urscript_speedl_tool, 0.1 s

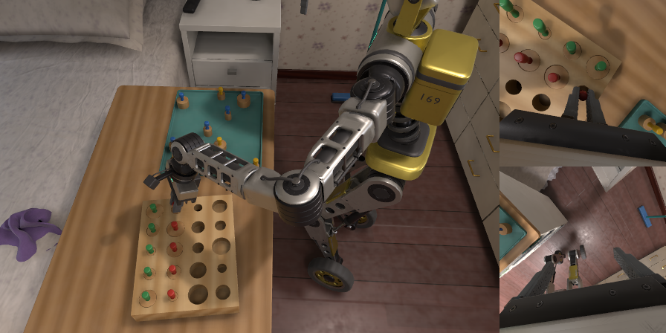R 200 673 1188, 0 100 0, 46 0 89, 110. L -201 844 501, -28 95 -13, -40 1 91, 14. Base. Camera 923, -1 80 60, 100 1 0

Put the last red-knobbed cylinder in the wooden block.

speedl(in_tool([0.000, 0.000, 0.000, 0.00, 0.00, 0.00]), a=5) # right
rq_move(0) # right
speedl(in_tool([0.001, 0.001, 0.010, 0.00, 0.00, 0.00]), a=5) # left
rq_move(254) # left
set_base([0.000, 0.000, 0.00])
